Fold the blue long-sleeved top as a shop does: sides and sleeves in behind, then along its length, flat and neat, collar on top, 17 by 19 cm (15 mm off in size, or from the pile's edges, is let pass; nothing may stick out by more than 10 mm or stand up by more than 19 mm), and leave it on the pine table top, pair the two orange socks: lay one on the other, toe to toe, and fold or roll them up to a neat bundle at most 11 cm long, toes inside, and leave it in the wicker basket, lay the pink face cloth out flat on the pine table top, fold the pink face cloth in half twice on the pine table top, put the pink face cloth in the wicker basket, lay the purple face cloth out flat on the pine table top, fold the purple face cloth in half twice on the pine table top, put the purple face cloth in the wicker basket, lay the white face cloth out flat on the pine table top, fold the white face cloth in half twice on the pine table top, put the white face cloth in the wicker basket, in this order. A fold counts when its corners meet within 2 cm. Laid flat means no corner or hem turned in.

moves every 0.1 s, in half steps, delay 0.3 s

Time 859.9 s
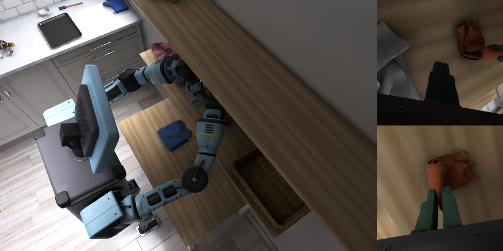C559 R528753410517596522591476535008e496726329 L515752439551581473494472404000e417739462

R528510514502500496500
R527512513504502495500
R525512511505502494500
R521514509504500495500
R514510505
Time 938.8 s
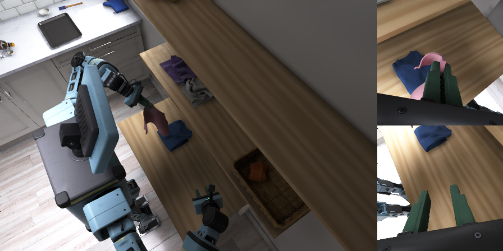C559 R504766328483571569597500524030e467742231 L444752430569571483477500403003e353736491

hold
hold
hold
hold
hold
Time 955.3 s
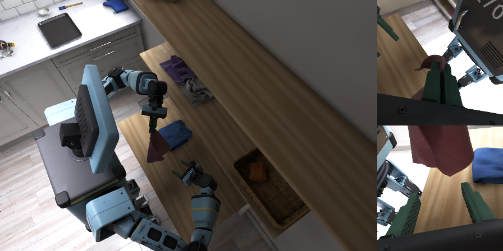C559 R475800368434550556565501576060e493759264 L446758396483567428403500523003e398751479

R465510523502490499500
R465510523502490499500
R467512522500492500500
R467512522500494500496
R467512522500494500500e507504530
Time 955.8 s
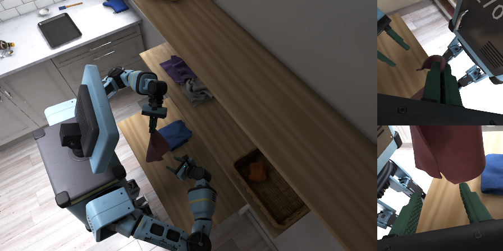C559 R466802375429550549557500582055e496762272 L446758396483567428403500523003e398751479

R465514520500494500497e507504530
R465514520500496500500
R467516516500496500500
R480508510
hold
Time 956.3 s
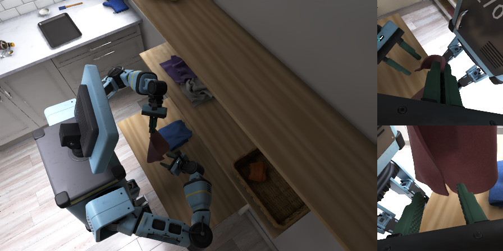C559 R456806381426550545552500586048e498764280 L446758396483567428403500523003e397751478

hold
hold
hold
hold
hold
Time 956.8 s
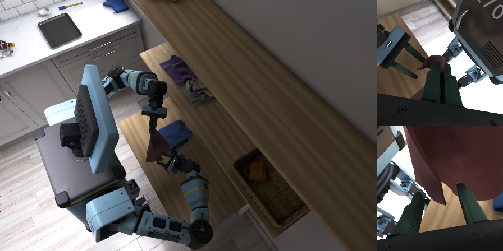C559 R453808383425550544551500586048e499766283 L446758396483567428403500523003e398751478

hold
hold
hold
hold
hold
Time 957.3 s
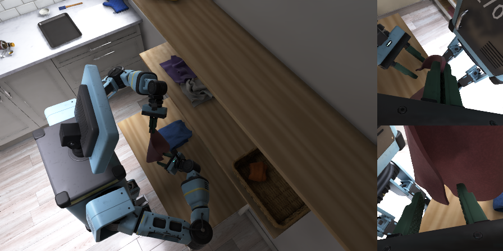C559 R453807383425550544551500586048e499766283 L446758396483567428403500523003e397751478

hold
hold
hold
hold
R498500501500500500491
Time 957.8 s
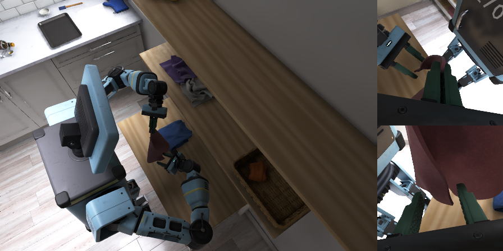C559 R453807383425550544551500586048e499766283 L446758396483567428403500523003e397751478

R500502503500500500481
R500502503
R500502503500500500490
R500502503
R500502503498500501490
R498502501
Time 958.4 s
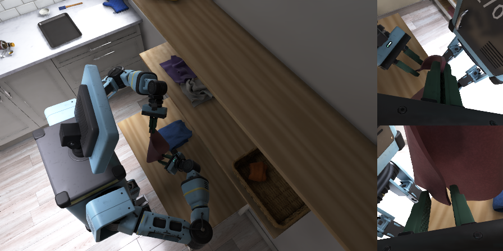C559 R452808383425550544551500586029e499766284 L446758396483567428403500523003e397751478

R498502501500500500495
R500502503
R500502503
hold
hold
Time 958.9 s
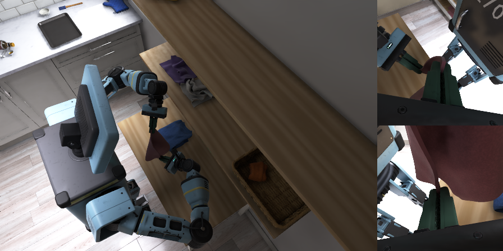C559 R452808384425550544551500586003e499767285 L446758396483567428403500523003e398751478

R500500500500500500490
hold
hold
R511492477495506494500 L499504498497490500500
R523486456489512485500 L499508496496478501500
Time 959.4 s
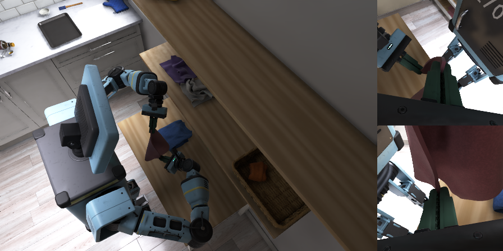C559 R452809384425550544551500586003e499767285 L446758396483567428403500523003e397751478

R527484448488516484500e496448441 L498512494494474499500
R526484447488516484500 L496518495494474499500
R527482448487514485500 L498520497496474501500
R526482451485514483500 L498522497496474501500e462506515
R525482452485516483500 L498526497494474499500
